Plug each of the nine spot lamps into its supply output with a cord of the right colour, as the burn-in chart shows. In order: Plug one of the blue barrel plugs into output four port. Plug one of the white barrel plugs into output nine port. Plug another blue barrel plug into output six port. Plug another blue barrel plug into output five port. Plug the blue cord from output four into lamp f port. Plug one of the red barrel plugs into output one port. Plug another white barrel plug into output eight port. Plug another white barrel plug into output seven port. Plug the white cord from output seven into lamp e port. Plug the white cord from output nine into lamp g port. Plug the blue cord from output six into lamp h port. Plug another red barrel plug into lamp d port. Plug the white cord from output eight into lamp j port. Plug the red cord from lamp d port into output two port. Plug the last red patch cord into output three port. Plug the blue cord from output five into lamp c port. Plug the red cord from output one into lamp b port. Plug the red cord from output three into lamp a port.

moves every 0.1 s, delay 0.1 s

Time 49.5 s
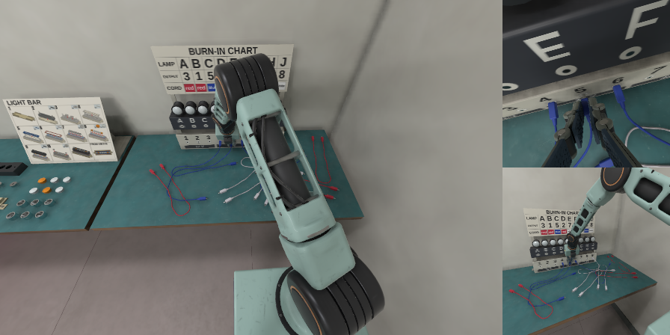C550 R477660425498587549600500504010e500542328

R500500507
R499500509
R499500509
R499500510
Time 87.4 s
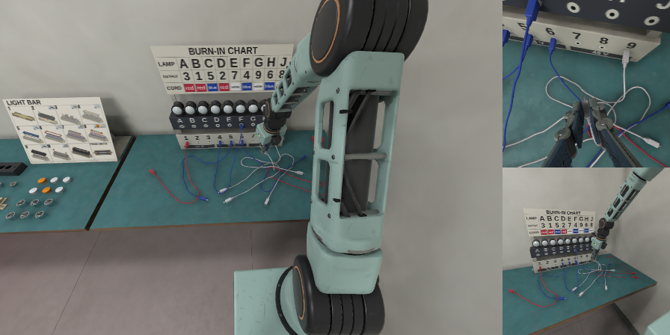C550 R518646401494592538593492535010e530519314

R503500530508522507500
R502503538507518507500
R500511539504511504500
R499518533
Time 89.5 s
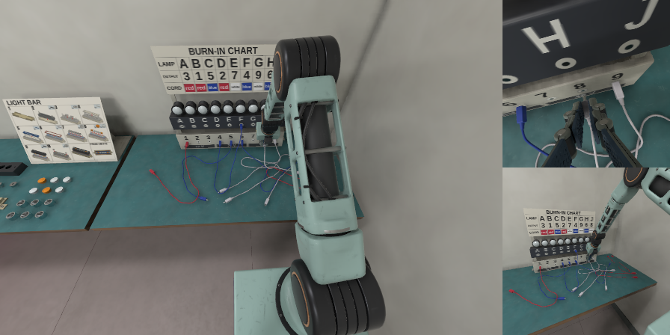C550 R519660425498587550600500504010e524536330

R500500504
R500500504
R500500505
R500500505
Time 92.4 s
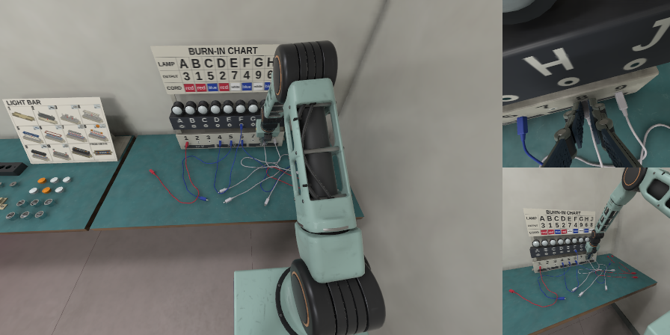C550 R519660429498587550600500504012e524537332

hold
hold
R500500500
hold
R500496497
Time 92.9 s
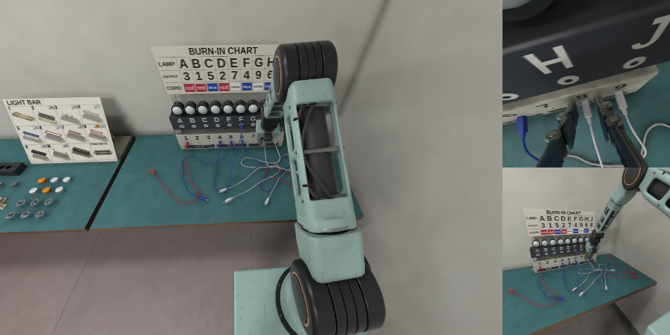C550 R519660429498587550600500504030e524537332

R500489491
R499482483499497499500
R496478475497492498500
R492480470495486496500
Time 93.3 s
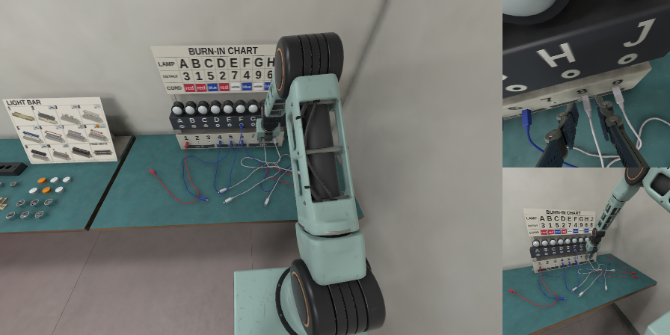C550 R519654423497587549600499507030e525530326

R488487469492480494500
R484495470491476494500
R484498470491474494500
R484498470492472495500
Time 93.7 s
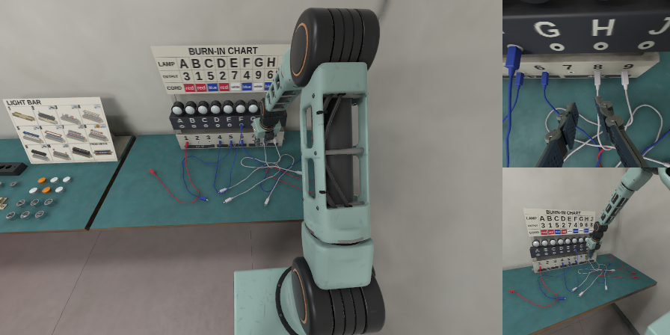C550 R513649410491592538593493537030e531524321

R483498471492472497500
R484499471492472498500
R484498470493472499500
R483498470494471500500
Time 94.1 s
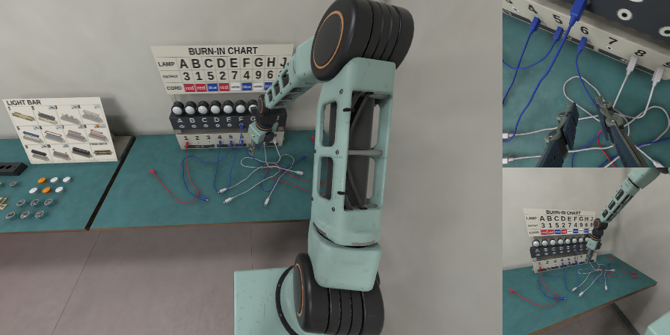C550 R506648397484596523569495572030e539523319

R483499471494471502500
R483501471495471503500
R484502471496472504500
R483503470496472504500
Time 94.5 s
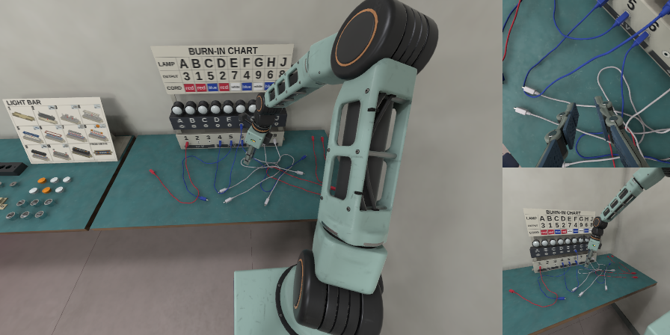C550 R499648384475597507532501595030e547525320

R484503471496472505500
R484503471497473507500
R484503470498473508500
R484503471498473509500
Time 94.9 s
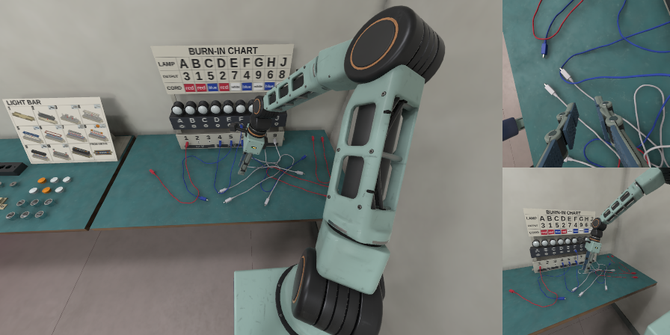C550 R491649372468594491491506599030e554529323

R484503472498474510500
R486505475499477510500
R487508477500480509500
R490515482500484508500
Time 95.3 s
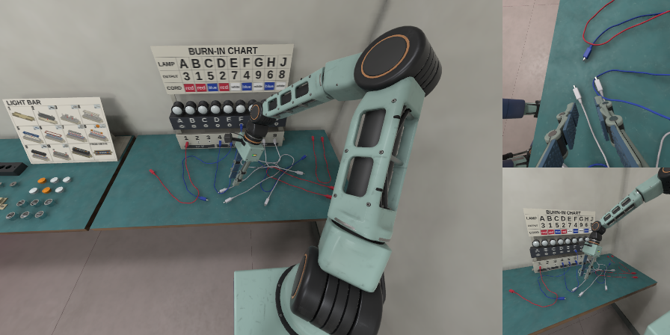C550 R486651361462590478458504591030e559535326

R493522488500490505500
R496523494500495503500
R498519497
R500513499
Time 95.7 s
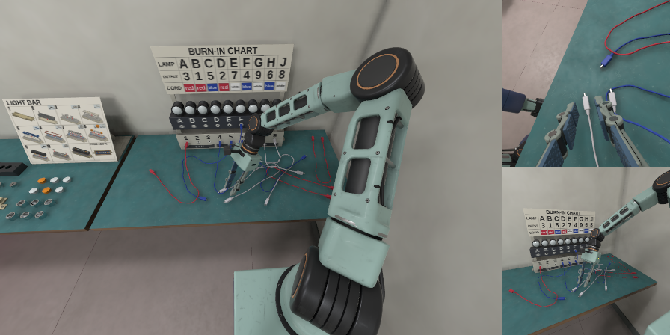C550 R482660356459587471442500582030e562544332

R500506500500500500500
hold
hold
hold
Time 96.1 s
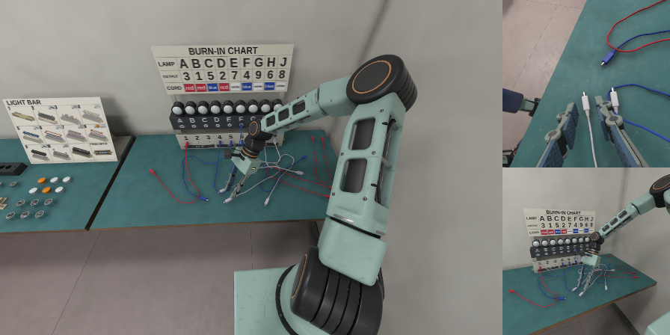C550 R482662355459587471442500582030e562546332

R500502500
R500504499
R499505498500501500500
R498505498
R498505497500502500500
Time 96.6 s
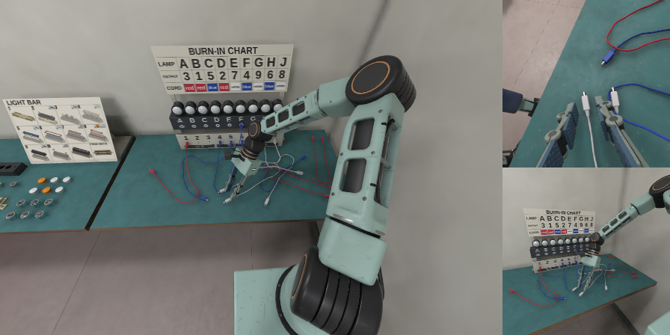C550 R482664355459587472443500582030e562546333

R498505497
R498504497500501500500
R498504498500501500500
R498505498500502500500
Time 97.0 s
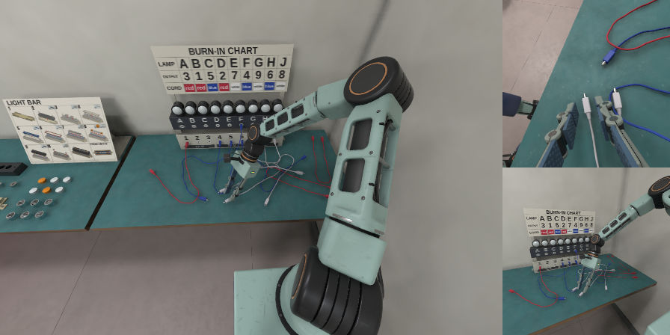C550 R481666354458587472445500583030e561547333

R498505498
R499505498
R500505499
R500505500
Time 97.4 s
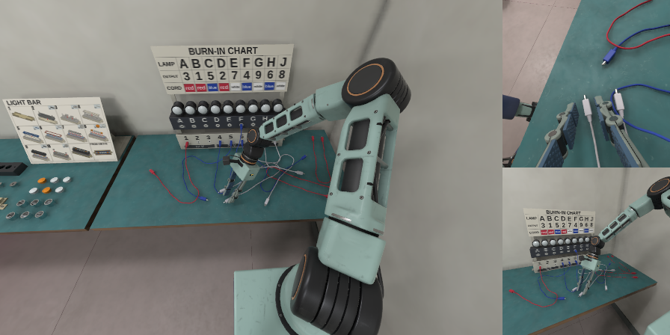C550 R480668353458587473446500584030e561548334

R500505500
R500505500
R500504500
R500504500
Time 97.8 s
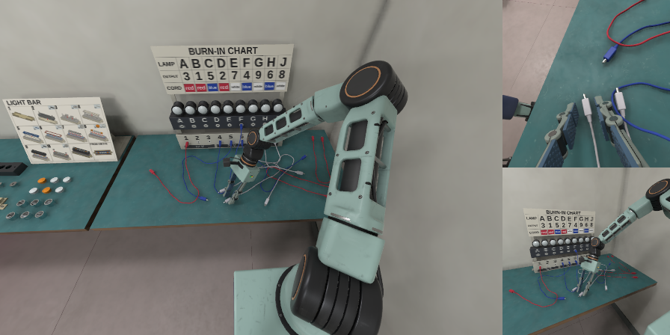C550 R480670353458587473446500584030e561549335

R500503500
R500503500
R500503500
R500500500
